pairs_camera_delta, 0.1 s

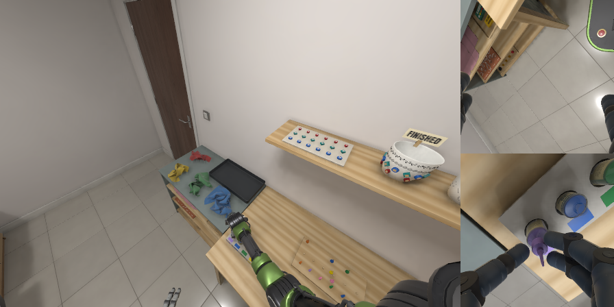R 19 480 944, 2 81 58, 21 56 -80, 15, tips 0 -17 145, 12 15 146, -12 16 146. L -217 608 571, 3 36 93, -4 93 -36, 126, tips 0 75 145, 12 -74 147, -12 -74 147. Base. Camera 1845, 0 -76 -65

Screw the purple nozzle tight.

R: position x=+0 y=+0 z=+0 grip=-3 thumb thumb_x=+0 thumb_y=+2 thumb_z=+1 index index_x=+0 index_y=-3 index_z=+1 middle middle_x=+0 middle_y=-3 middle_z=+1 | L: position x=+0 y=+0 z=+0
